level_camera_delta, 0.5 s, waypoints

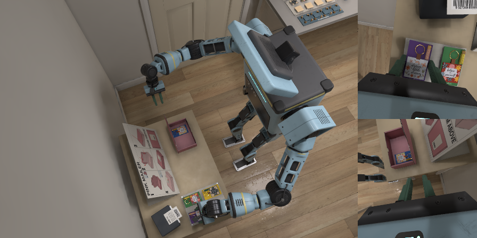R -193 1400 689, 17 86 -49, -94 -1 -34, 26. L 25 1553 70, -35 93 -12, -30 1 96, 57. Base. Camera 1576, -5 92 38, 100 5 0

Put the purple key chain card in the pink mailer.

L500450520500500500494 B500500500
